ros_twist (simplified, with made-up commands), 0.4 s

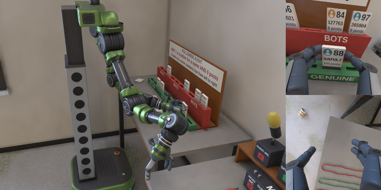R 168 -807 77, -2 8 -100, 94 34 1, 92, tips 0 -55 145, 12 54 147, -12 54 147. L 506 -331 105, 99 0 -15, 0 -100 0, 53, tips 0 36 145, 12 -35 147, -12 -35 147. Base. Camera -137 -1562 824, 26 86 -43, 96 -29 1

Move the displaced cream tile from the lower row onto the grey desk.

right_twist: {linear: {x: 0.000, y: 0.000, z: 0.000}, angular: {x: 0.00, y: 0.00, z: 0.00}}
right_gripper: {position: 0.092}
right_thumb: {thumb_x: 0.000, thumb_y: 0.000, thumb_z: 0.000}
right_index: {index_x: 0.000, index_y: 0.000, index_z: 0.000}
right_middle: {middle_x: 0.000, middle_y: 0.000, middle_z: 0.000}
left_twist: {linear: {x: 0.001, y: 0.000, z: -0.019}, angular: {x: 0.00, y: 0.00, z: 0.00}}
left_gripper: {position: 0.038}
left_thumb: {thumb_x: 0.000, thumb_y: 0.000, thumb_z: 0.000}
left_index: {index_x: 0.000, index_y: 0.000, index_z: 0.000}
left_middle: {middle_x: 0.000, middle_y: 0.000, middle_z: 0.000}
cmd_vel: {linear: {x: 0.000, y: 0.000}, angular: {z: 0.000}}
